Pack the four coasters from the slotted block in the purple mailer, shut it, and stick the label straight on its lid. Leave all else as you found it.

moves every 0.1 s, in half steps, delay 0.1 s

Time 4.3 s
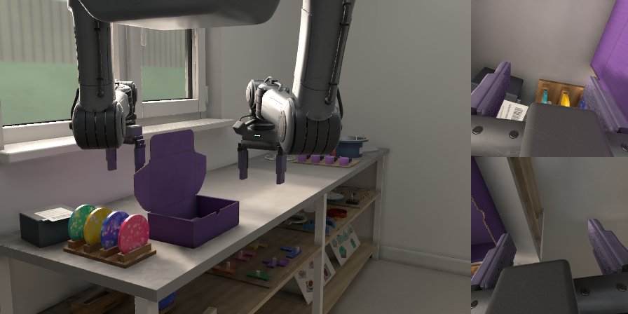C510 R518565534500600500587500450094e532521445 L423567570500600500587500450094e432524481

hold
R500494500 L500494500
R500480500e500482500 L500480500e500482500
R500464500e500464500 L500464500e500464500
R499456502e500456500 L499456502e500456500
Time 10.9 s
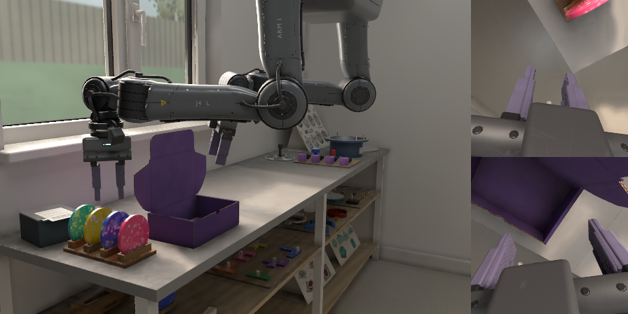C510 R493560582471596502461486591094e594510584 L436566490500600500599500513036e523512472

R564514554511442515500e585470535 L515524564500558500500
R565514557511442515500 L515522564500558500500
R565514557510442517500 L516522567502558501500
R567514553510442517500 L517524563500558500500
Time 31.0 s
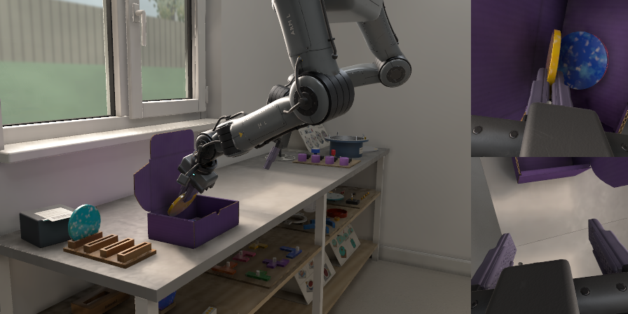C510 R514564599456589490419466547094e621492606 L466585559461576552568562460007e540509465

L499518502501500498538
L500508500
hold
hold
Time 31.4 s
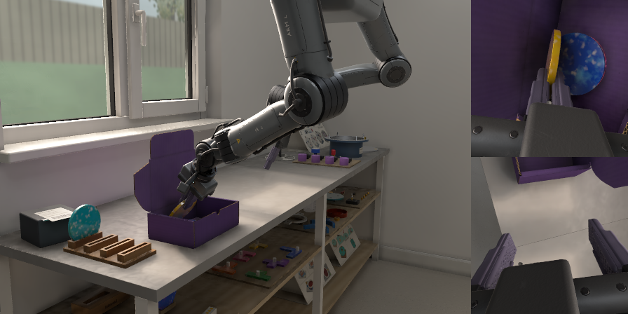C510 R514564599456589489419466547094e621492606 L466588560462576552568561460007e539509466

hold
hold
hold
hold
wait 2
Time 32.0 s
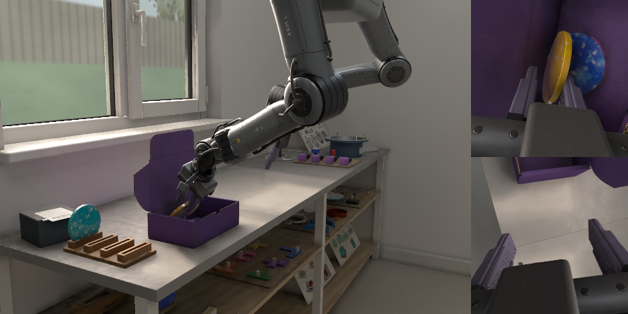C510 R514564599456589489419466547094e621492606 L466588560462576552568561460045e539509466

hold
hold
hold
L513518505492500488500e500500522
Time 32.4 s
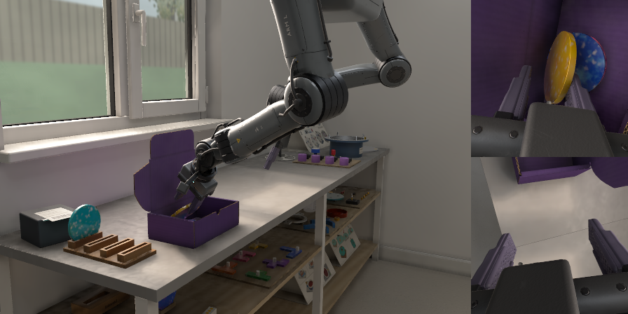C510 R514564599456589489419466547094e621492606 L466588560462576552568561460045e539509466

L526534506485500474500
L527536502482500469500
L523534492481500466500
L518532488481500466500
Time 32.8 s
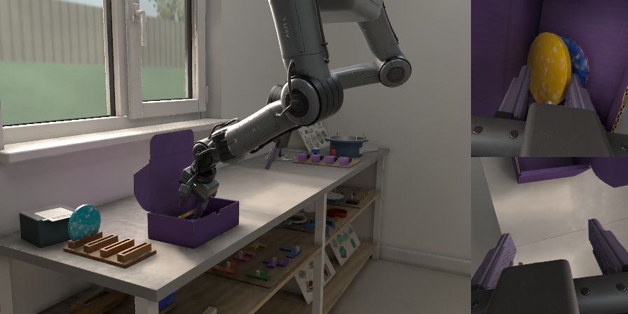C510 R514564599456589490419466547094e621492606 L472595560480589542580539454045e536510474

L513526488482500471491
L513500484489500480500
L512466475495500491500
L506434466498500499500e536494469
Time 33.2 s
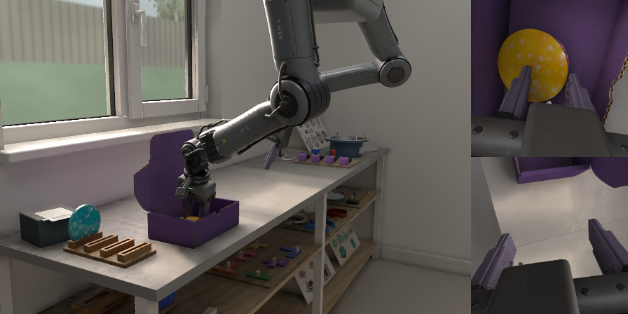C510 R514564599456589490419466547094e621492606 L474596557494594534584523451045e535510476

L494416463500500504500e537492463
L472428447496500505500e518496462
L454452427488498502500e496500468
L442470416484496502500e485504474
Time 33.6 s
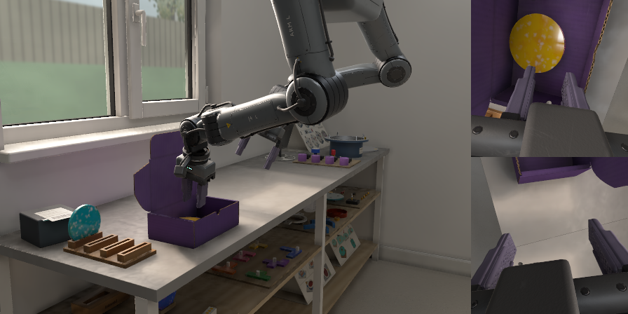C510 R514564599456589489419466547094e621492606 L469580544492595530584523451036e539509468

L438480414482498501500
L438484414481498499500
L435484415481496499500
L431484420481498499500
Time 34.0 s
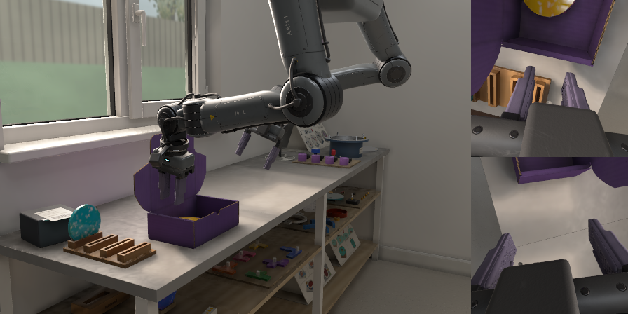C510 R514564599456589489419466547094e621492606 L455576524491598516585516450036e534510464

L424484432481498499500
L413488464486498498500
L403492499489500495500
L404496528493500495500
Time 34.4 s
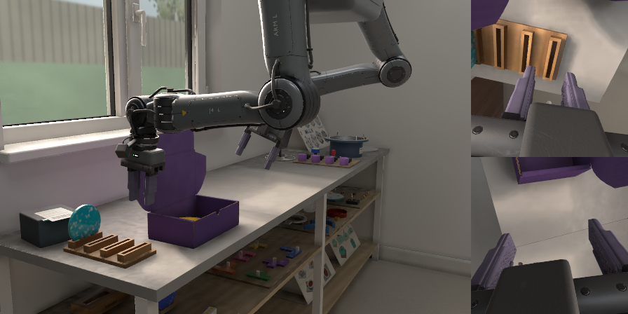C510 R514564599456589490419466547094e621492606 L437573516493600505586508449036e518512467

L405498541495500496500
L410500545496500494500
L409498547496500494500
L409498549498500495500
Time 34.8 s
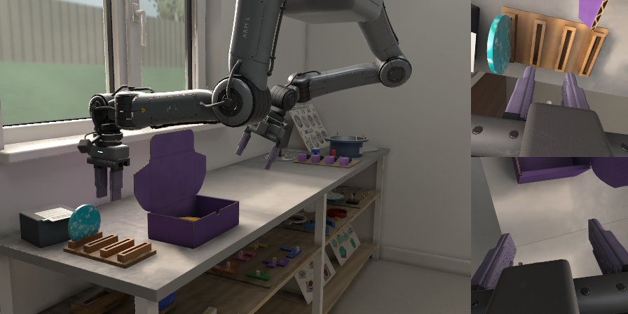C510 R514564599456589490419466547094e621492606 L419573524497600502586503449036e495509480

L415498545497500497500
L450498527
L486500507
hold
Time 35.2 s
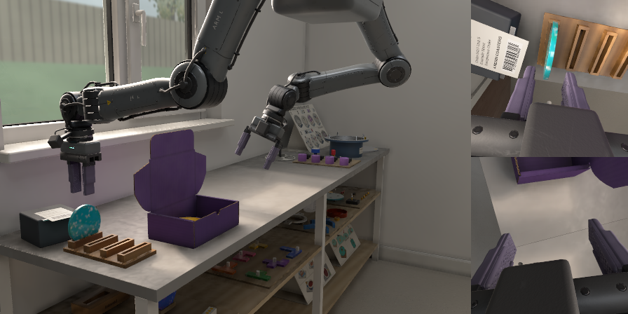C510 R513564599456589490419466547094e621492606 L404573532500600500586500449036e482504487

L503502499500500500500
hold
L498504499
L500526500
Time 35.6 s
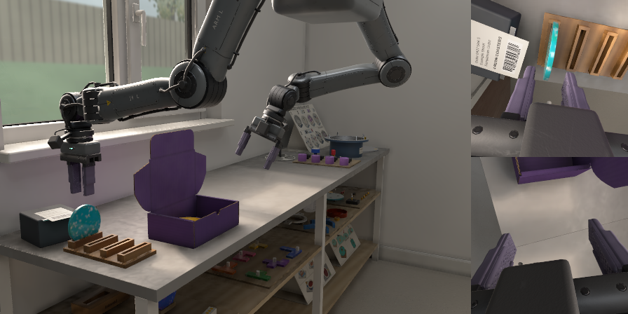C510 R514564599456589490419466547094e621492606 L404573532500600500586500449036e482504487

L500550500
L500558500
L501556498500500500464
L500536500
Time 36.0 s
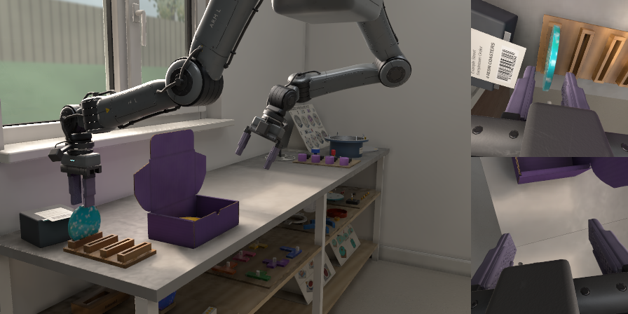C510 R514564599456589490419466547094e621492606 L404584532500600500586500449036e478502488

L498514499
hold
L500500500
hold
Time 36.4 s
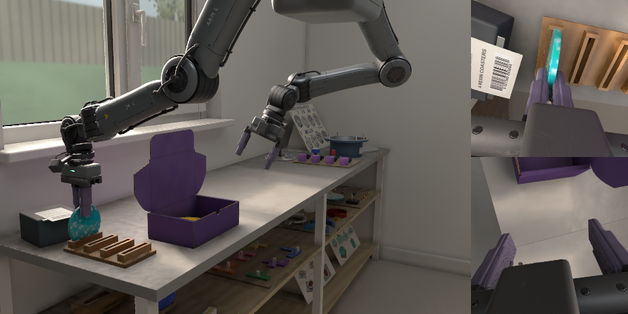C510 R514564599456589489419466547094e621492606 L404587532500600500586500449008e478501488

hold
hold
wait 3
Le489498489
Le483496482
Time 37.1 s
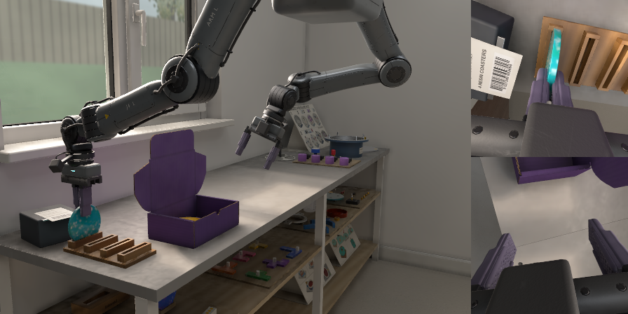C510 R514564599456589490419466547094e621492606 L405587532500600500586500449008e477501487

Le481494483
L500488500
L503456499e511508485
L516434493504500502500
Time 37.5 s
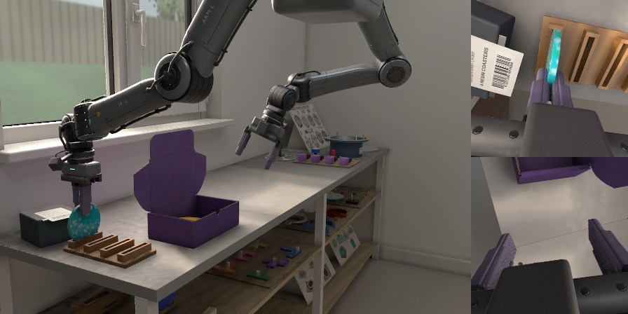C510 R514564599456589489419466547094e621492606 L405583532500600500586500449008e476501484

L542442476510502506500
L572464461515502511500
L587480451516502513500
L588482450518502514500
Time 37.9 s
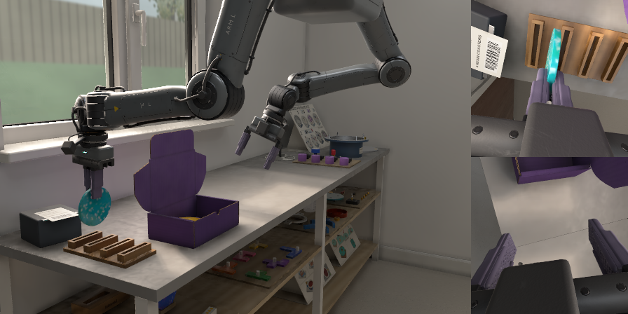C510 R514564599457589489418466547094e621492606 L420573523491599512585514449008e498511475

L585482451518502514500
L586484453518502514500
L590484459520504515500
L588488480521504517500e620478450
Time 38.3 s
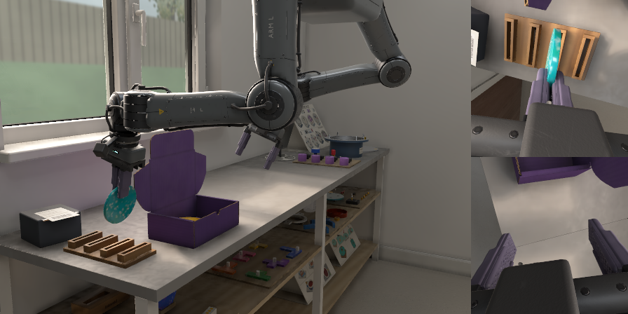C510 R514564599457589489418466547094e621492606 L440569514480594526581531450008e527512466

L580496522521504517500e591474431
L569502563519504517500e556476432
L556508586518502514500e530484454
L547510595518502514500e515492480
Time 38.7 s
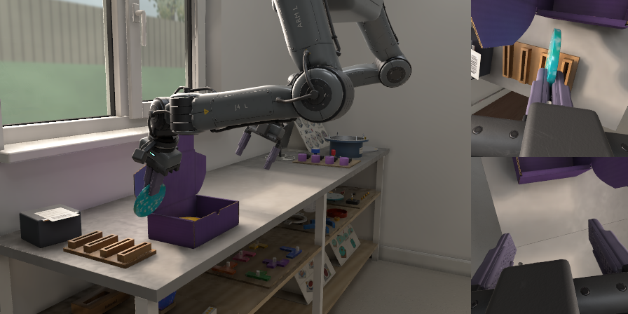C510 R514564599457589489419466547094e621492606 L453569525471588538576546454008e541507453

L545510596516502513500e511496500
L547512597514502512500e509498515
L545510596516502513500e511500526
L539508583515502511500e512502529
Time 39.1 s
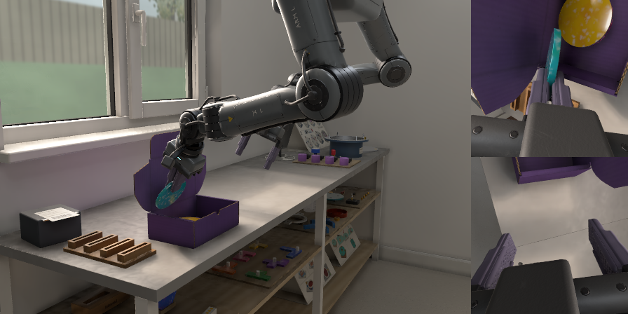C510 R514564599456589490419466547094e621492606 L463572547463579549570558459008e543506456

L522504546508502506500
hold
hold
L500500500
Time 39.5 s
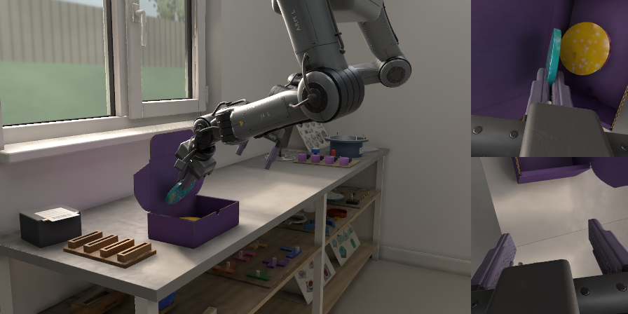C510 R514564599456589489419466547094e621492606 L465572553462576552568562460008e544507458

L501508507
L504532523
L505550535
L504552532
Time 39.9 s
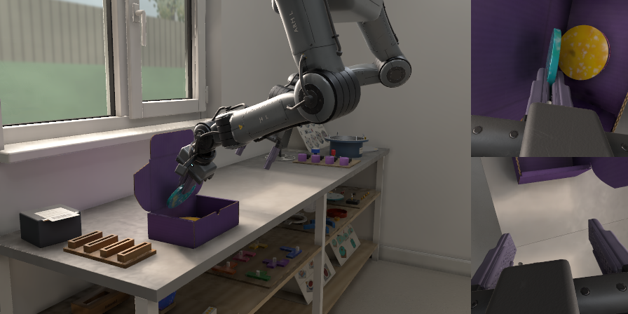C510 R514564599456589490419466547094e621492606 L466579557462576552568562460008e541508462

L499542517
L498528506
L499514502500500500538
L500506500
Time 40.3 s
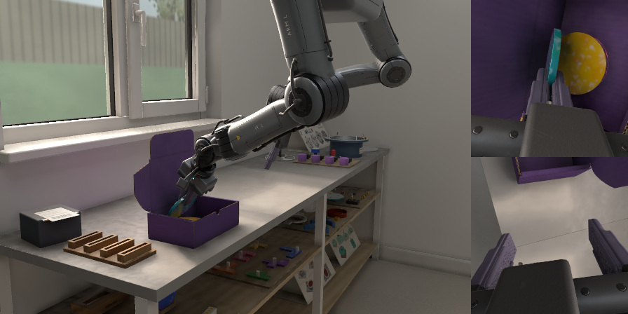C510 R514564599456589490419466547094e621492606 L466585560462576552568562460008e539509465

L500502500
hold
hold
hold
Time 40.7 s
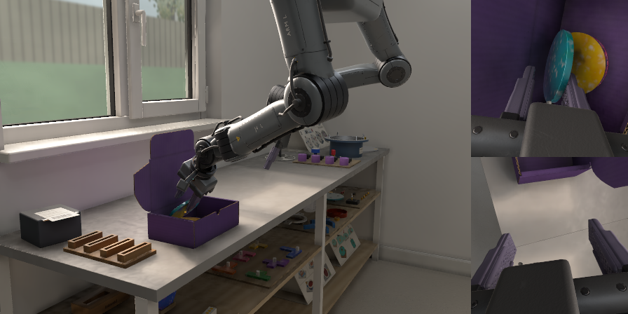C510 R514564599456589489419466547094e621492606 L466586560462576552568562460046e538509465

hold
hold
hold
L514516503491500485500
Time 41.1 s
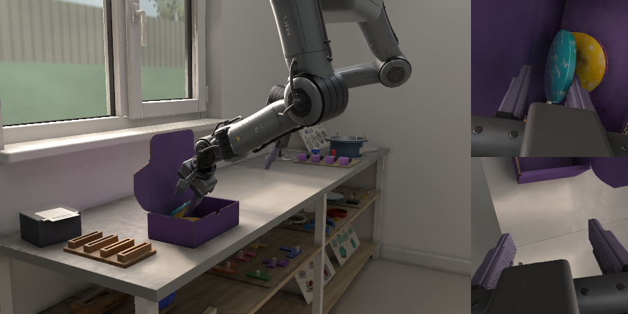C510 R514564599456589489419466547094e621492606 L466586560462576552568562460046e539509465

L527534507484500472500
L527536502481500468500e490502541
L523534490481500468500
L519534486481500466500
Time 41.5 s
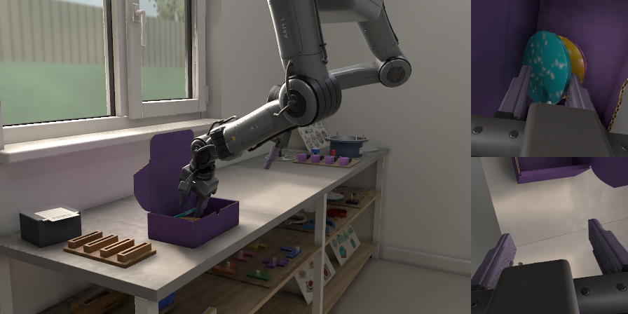C510 R514564599456589490419466547094e621492606 L472594559483590540581536453046e536510473

L514530486482500469491
L511494483489500480500
L512462477496500494500
L508470480e509500467
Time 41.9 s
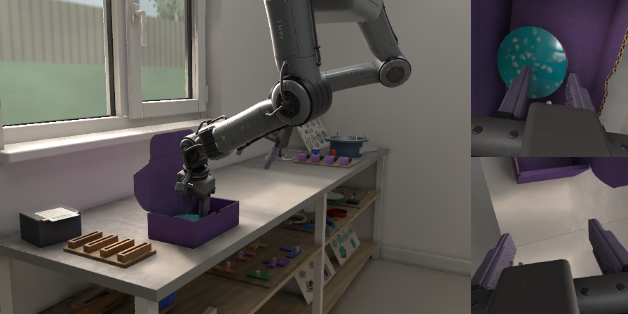C510 R514564599456589489419466547094e621492606 L475592555494594533584523451044e535510475

L503490493e481506466
Le468508467
L496496500502500501494e465506468
L493468484504500502500e483502458
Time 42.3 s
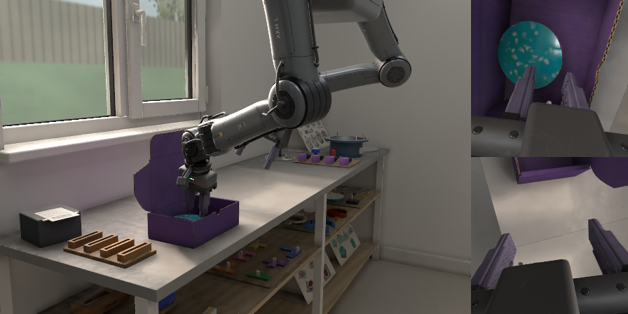C510 R514564599456589489419466547094e621492606 L475591555493594534584523451031e530511467

L488430467506502502500
L473424450511504500500
R499500502500500500460 L454438438517504496500
R479500509489498500460 L447452435518504494500
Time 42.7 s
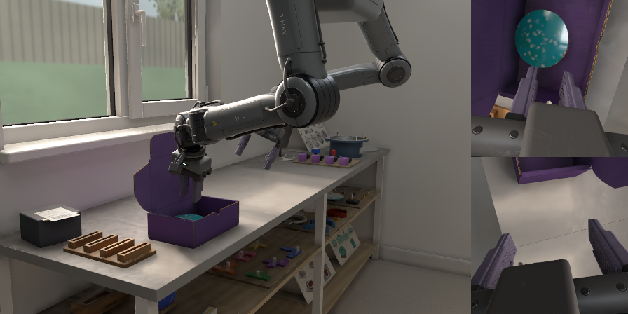C510 R514564599457589489419466547094e621492606 L468576545494591541583527452031e537509465

R452500517477498497460 L450462436515504495500e500500563
R441496523474496496500 L453466446513504495500e456510534
R447496519476496496500 L457470452511504494500e431516511
R456498517477496497460 L462476461512504492500e420516478
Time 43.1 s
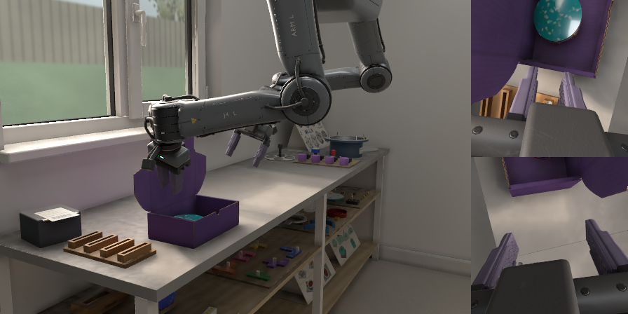C510 R503564603459587473417476550073e606497614 L458568532498586550583530452031e532511473

R462498515477496497460 L462478465512504492500e406512423
R457496515479498498471 L455478477511504485500e374500381
R453498513477498497500e434498535 L447484491510504476500e345482387
R450496516477496497500e431486547 L442488500510504471500e342466420
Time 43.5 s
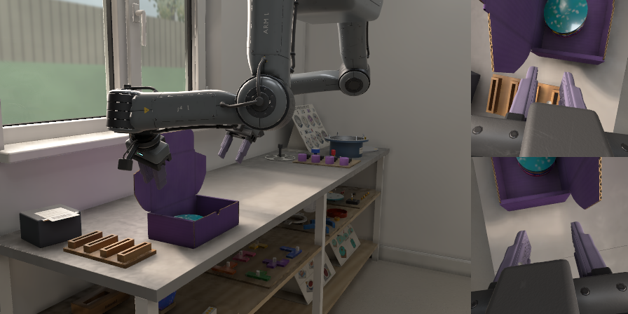C510 R494564606461582457415487552039e592499620 L449564527509582557584524452031e506511453

R449494524476496496500e424478553 L440492510510504465500e340452458
R444496525471496497500e412472552 L436494519508506460500e332438494
R445496523473496498500e410470545 L433494520505504461500e347430519
R465496516486498498500e444480525 L455496510504500476500e410452519
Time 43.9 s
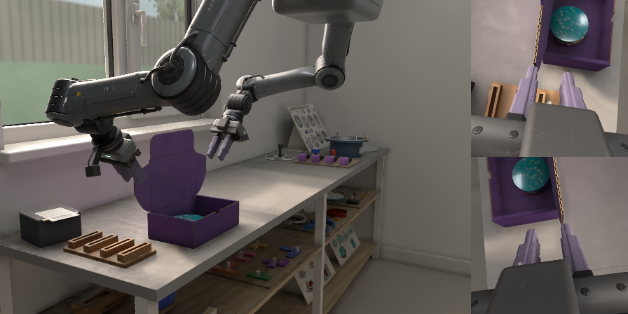C510 R482563611464572440414499550030e573493631 L435562531533572561586503450031e471498450

R491498505496500500500
R509504495498500499500
hold
hold
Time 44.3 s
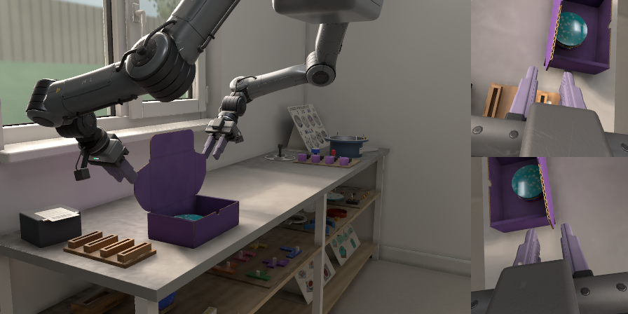C510 R480562611465571439413500550030e571492631 L434562531535571561587500450031e468496451

hold
hold
R502500501
R502500501 L500500500
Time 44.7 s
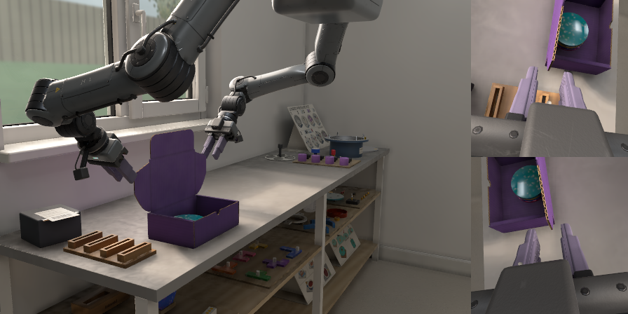C510 R481562611465571439413500550030e571492632 L434562531535571561587500450031e468496451

hold
hold
hold
R492520484 L512520518e497500503
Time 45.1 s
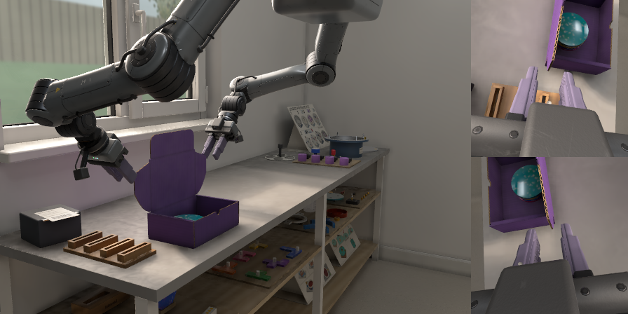C510 R481563611465571439414500550030e571492632 L434563531535571561587500450031e468496451

R485538468500500500495 L523538533500500500495e495498507
R483540463 L524540536e494498510
R484534472500500500495 L516534528500500500495e495500511
R489520485 L510520517e497500507
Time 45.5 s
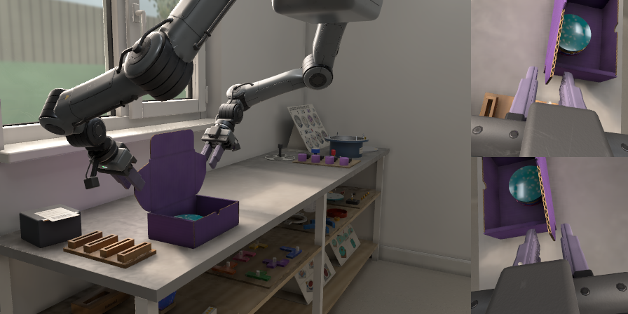C510 R477571604465570438413500550030e567495627 L439571538536571561587500450026e467496453

L504506506499500502495
R500500500502500501495
L500500500500500500495
R500500500500500500495
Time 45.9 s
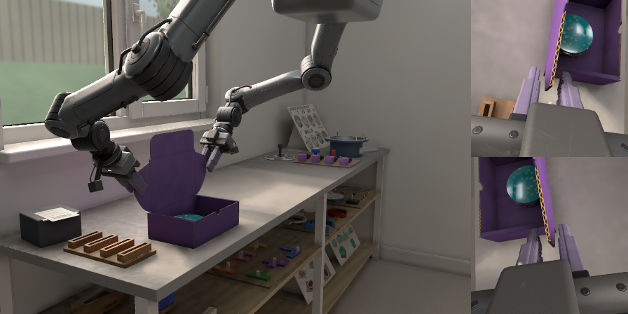C510 R477571604465571439413500550025e567496627 L439572538535571561587500450026e467496453

R500500500
R500500500500500500495
hold
R500500500500500500495
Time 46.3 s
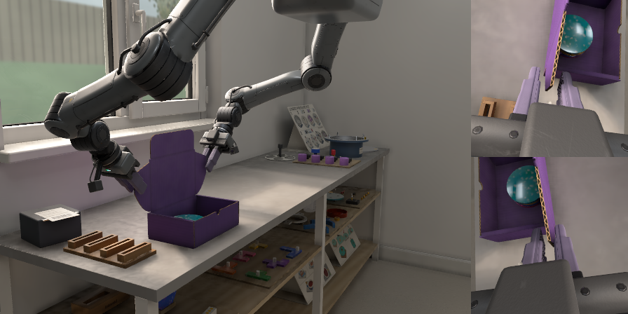C510 R477571604465571439413500550016e567496627 L439571538535571561587500450021e467496453

L500500500500500500495
R500500500500500500497
L500500500500500500495
R500500500500500500497
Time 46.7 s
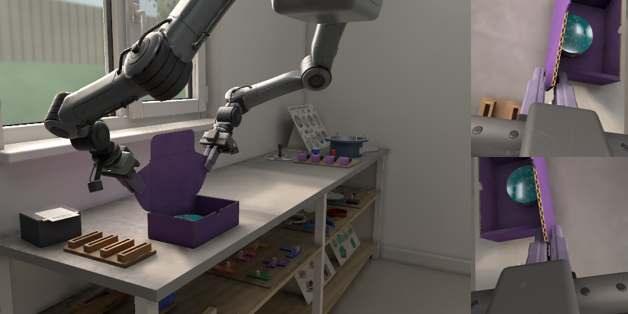C510 R477571604465571439413500550007e567496627 L439571539535571561587500450011e467496453

L498500499500500500497
hold
L500500500500500500497
hold
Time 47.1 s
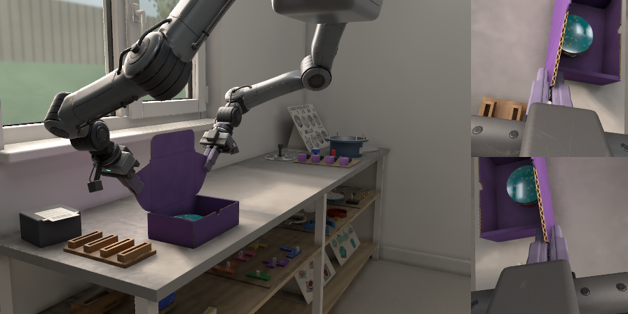C510 R477571604465571439413500550006e567496627 L439571539535571561587500450007e467496454

R501500498500504500500 L503500499500496500500
R507500494500524500500 L509500495500476500500
R516500487500544500500 L518502492500456500500
R524502479500552500500 L528504490500448500500
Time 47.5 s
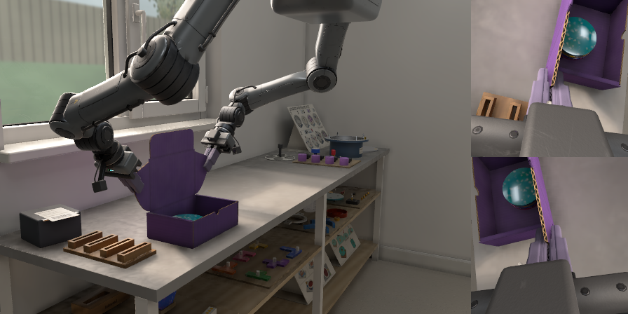C510 R478571603455571446423500564006e577498623 L440571538524571566594500465007e476499446

R517500481500556500500 L526500495502446501500
R508500480499556502500 L523500501502444501500
R508500475499556502500 L526500504500444500500
R506500474499554502500 L527500509500446500500
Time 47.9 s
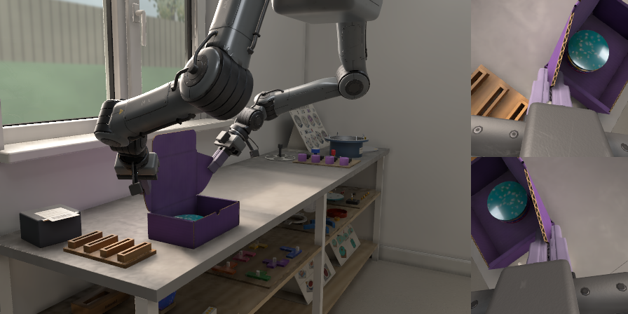C510 R482572599437571469456500590006e598502610 L445571536495571570600500507007e499504435

R504500474499554502500 L524500510502446501500e619516506
R502500475500556500500 L523500512502444501500e620512519
R500500474500556500500 L523502512502444501500e611508530
R497500475500556500500 L523502514500444500500
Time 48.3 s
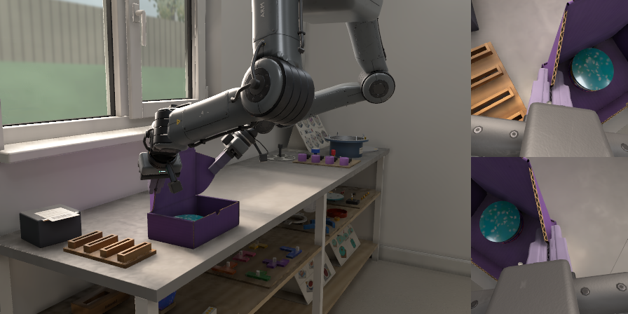C510 R483571594429571497496500600006e607505589 L450571538467570563589500546007e523506438

R496500477500556500500 L520502515500444500500
R495500476500556500500 L520502519500446500500
R493502475502554501500 L518502518500446500500
R497504475505548509500 L520506515506452507500
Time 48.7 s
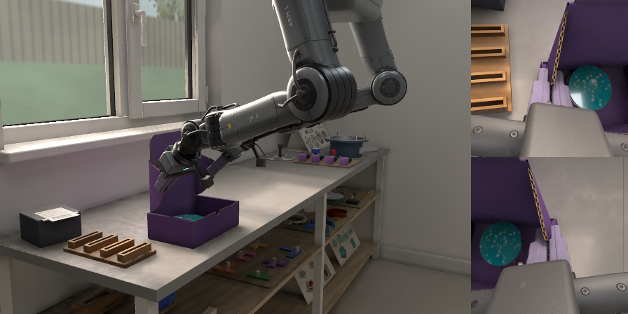C510 R482571589434570529541501591006e604507566 L454571542442570542558499581007e541507452

R503510477509538519500 L522512509510462517500
R514520477516524530500 L527520498516476528500
R521526481523510540500 L529528492523490540500
R522532483526504543500 L526534489525496545500
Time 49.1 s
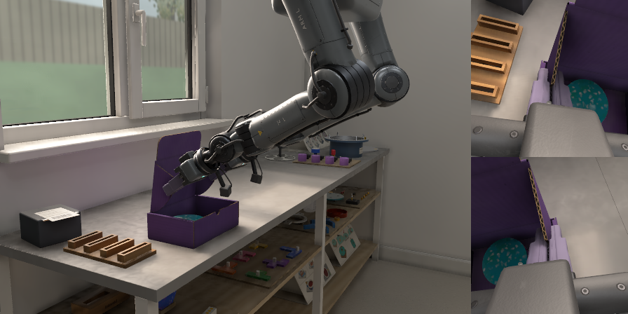C510 R486576585426547548554501584006e602505556 L459576540422547541545499589007e549504458

R519534486527500546500 L523536492527500546500
R513534490527500546500 L518536494527502546500
R510532491524500542500 L513534495524502542500
R506520492514498525500 L509522499514500525500
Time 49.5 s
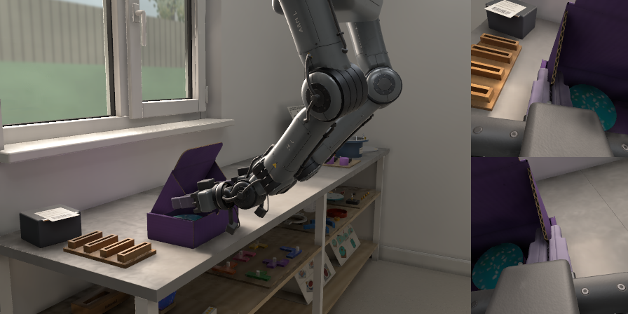C510 R489583583416512553554503584006e592508554 L463583538412512546546497589007e544507465

hold
R501502498500500500500
R501500498 L504502502501502498500
hold
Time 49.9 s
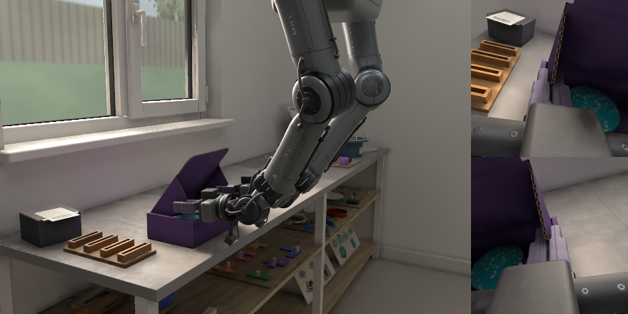C510 R489583583416511553554504584006e589508553 L463583538412510546546497589007e543508467

hold
R501500498500500500510
hold
hold
hold
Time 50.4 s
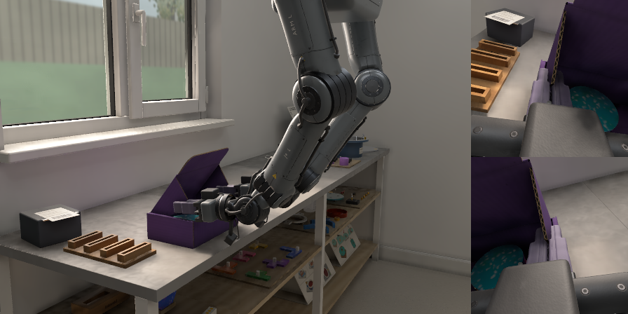C510 R489583583416511553554504584014e589508553 L463583539412510547547496588006e543508467

hold
hold
R508500497
R538494475
R569486457503496497540
